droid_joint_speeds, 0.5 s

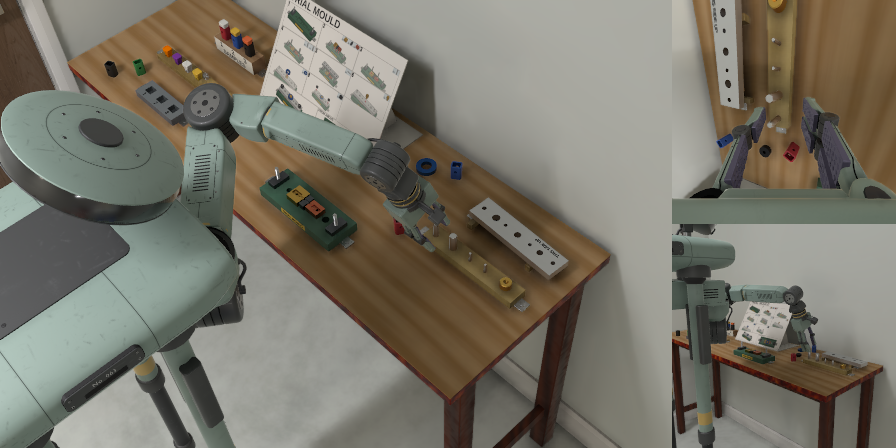R joints -54 104 79 128 91 78 13, 669 -104 105, 36 -11 -93, -93 -2 -36, 47. Torso joints 589. Base. Camera -108 -880 1437, 37 53 -76, 75 -66 -9

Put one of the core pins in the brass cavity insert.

[0.22, 0.01, 0.05, -0.06, 0.12, -0.01, -0.15, 0.61, 0.001, 0.000, 0.000, 0.000]
